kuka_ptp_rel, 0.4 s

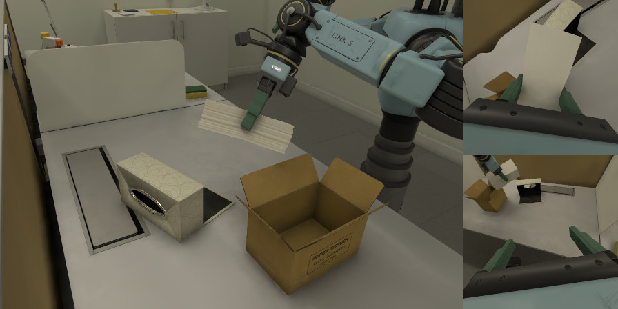R joints 72 37 -45 133 -103 75 16, 370 -17 1048, 37 74 -57, 93 -35 14, 110. L joints -50 94 66 121 68 -98 -146, 388 499 969, 34 42 -84, 14 -91 -40, 63. Torso joints 157. Camera 270 1095 1244, 21 -84 -50, -96 -26 3

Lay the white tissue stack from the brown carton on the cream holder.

R: PTP_REL {A1 0.24, A2 -0.10, A3 0.08, A4 -0.16, A5 0.20, A6 0.13, A7 0.03}
L: PTP_REL {A1 4.03, A2 10.53, A3 -13.70, A4 -3.00, A5 -3.30, A6 8.80, A7 -6.07}
L: GRIP(61.9)
SET_torso({t1 -1.6})
